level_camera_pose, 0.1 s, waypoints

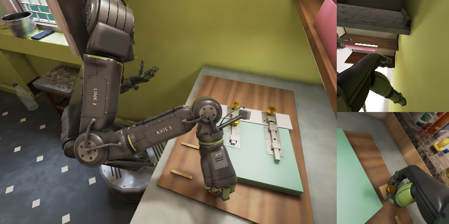R 122 496 200, 0 100 1, 27 1 -96, 17, tips 15 30 124, 24 63 125, 6 63 124, -9 40 59, -21 39 54. L -132 546 919, 46 -73 50, -76 -3 65, 96, tips 15 12 123, 21 -106 124, 4 -106 125, -13 -107 122, -28 -104 102. Base. Camera 1344, -2 72 70, 100 3 0
R531624300500600501527501404017t500500500i500500500m500500500r500500500l500500500 L467637480546427550424497565096t500500500i500500500m500500500r500500500l500500500 B500500500

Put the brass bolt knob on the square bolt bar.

R531624300501600501527501404003t502512497i498492498m500495498r500501498l500501499
